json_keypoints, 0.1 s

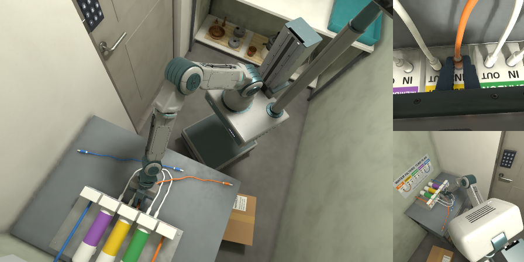R 712 198 49, 55 38 -74, -58 81 -1, 12. Base. Camera 598 305 1004, -27 -26 -93, -85 52 10
{"arm": {"points": [646.4, 151.7, 138.1, 721.6, 184.6, 49.1, 702.8, 210.8, 48.7]}, "base": [0.0, 0.0, 0.000]}

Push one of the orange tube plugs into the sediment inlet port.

{"arm": {"points": [655.4, 158.8, 138.4, 727.8, 196.6, 49.9, 716.2, 212.8, 49.6]}, "base": [-0.1, 0.0, 0.000]}
